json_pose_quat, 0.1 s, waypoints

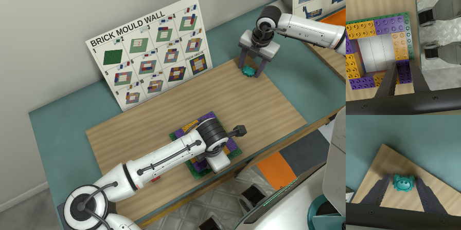R 535 -340 32, 0 0 -100, -95 -31 0, 67. L 330 35 67, 0 -4 -100, -100 8 0, 30. Base. Camera 206 196 834, 39 -19 -90, -56 -83 -6
{"right": {"position": [0.535, -0.340, 0.032], "rotation": [0.000, 0.808, -0.589, 0.000], "gripper": 0.067}, "left": {"position": [0.330, 0.035, 0.067], "rotation": [0.012, 0.677, -0.736, 0.014], "gripper": 0.030}, "base": [0.000, 0.000, 0.000]}

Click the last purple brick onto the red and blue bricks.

{"right": {"rotation": [0.001, 0.812, -0.583, -0.001], "gripper": 0.027}, "left": {"position": [0.329, 0.035, 0.067], "rotation": [0.012, 0.678, -0.735, 0.013], "gripper": 0.045}}
